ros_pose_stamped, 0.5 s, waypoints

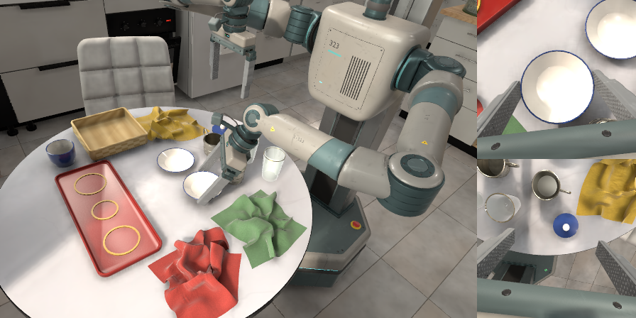R 419 -210 939, 0 0 -100, 0 -100 0, 128. L 636 -55 766, 38 -32 -87, -64 -77 0, 111. Camera 1058 428 1409, -58 -50 -64, -72 69 11
right_pose: {position: {x: 0.4193, y: -0.2098, z: 0.9385}, orientation: {x: -1.000, y: 0.000, z: 0.001, w: 0.001}}
right_gripper: {position: 0.1280}
left_pose: {position: {x: 0.6361, y: -0.0547, z: 0.7655}, orientation: {x: 0.909, y: -0.328, z: 0.240, w: 0.088}}
left_gripper: {position: 0.1115}

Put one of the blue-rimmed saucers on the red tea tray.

right_pose: {position: {x: 0.4191, y: -0.2099, z: 0.9385}, orientation: {x: -1.000, y: 0.000, z: 0.000, w: 0.001}}
left_pose: {position: {x: 0.6895, y: -0.0536, z: 0.8105}, orientation: {x: 0.909, y: -0.328, z: 0.242, w: 0.091}}
left_gripper: {position: 0.1100}
